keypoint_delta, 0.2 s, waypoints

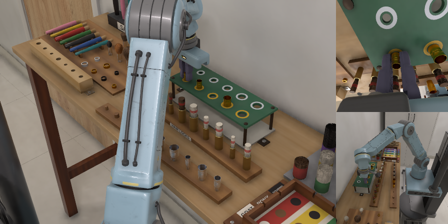R 13 677 1074, 0 100 0, 62 0 -78, 11. Base. Camera 765, -3 60 80, 100 5 0

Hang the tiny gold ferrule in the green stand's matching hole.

R500500500503500496497500504 B500500500
